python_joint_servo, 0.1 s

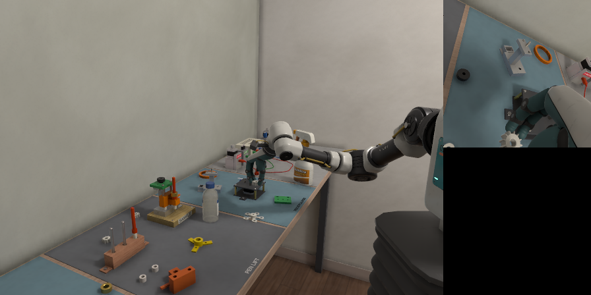R joints 7 54 112 22 -95 65, 428 -510 120, 0 0 -100, 59 -81 0, 22, tips 15 27 124, 25 63 126, 6 64 125, -10 42 57, -21 42 52. Torso joints 402. Base. Camera 528 661 567, 2 -96 -26, -100 -2 -1
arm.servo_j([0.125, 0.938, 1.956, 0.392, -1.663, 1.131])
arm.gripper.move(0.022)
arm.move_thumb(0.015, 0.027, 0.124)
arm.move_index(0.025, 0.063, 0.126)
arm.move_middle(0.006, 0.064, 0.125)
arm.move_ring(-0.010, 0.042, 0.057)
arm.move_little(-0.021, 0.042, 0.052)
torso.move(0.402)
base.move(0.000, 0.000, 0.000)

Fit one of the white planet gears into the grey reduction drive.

arm.servo_j([0.175, 0.970, 1.805, 0.388, -1.657, 1.193])
arm.gripper.move(0.007)
arm.move_thumb(0.016, 0.034, 0.122)
arm.move_index(0.024, 0.059, 0.124)
arm.move_middle(0.006, 0.061, 0.124)
arm.move_ring(-0.010, 0.043, 0.057)
